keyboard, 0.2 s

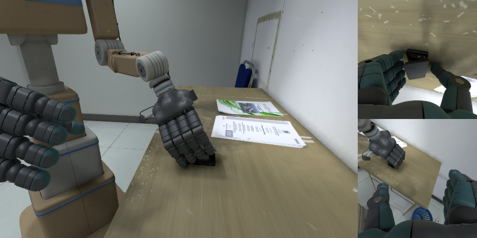R -192 150 285, 89 43 15, 31 -32 -89, 156, tips 0 -96 181, 43 93 184, 14 93 184, -14 93 184, -43 93 184. L 50 305 502, 47 84 -27, 15 23 96, 72, tips 0 51 180, 43 -48 183, 14 -48 183, -14 -48 183, -43 -48 183. Camera 345, 0 39 92, 100 -1 0

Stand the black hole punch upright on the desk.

L> x9 thumb 0 -4 0 index 0 4 0 middle 0 4 0 ring 0 4 0 little 0 4 0
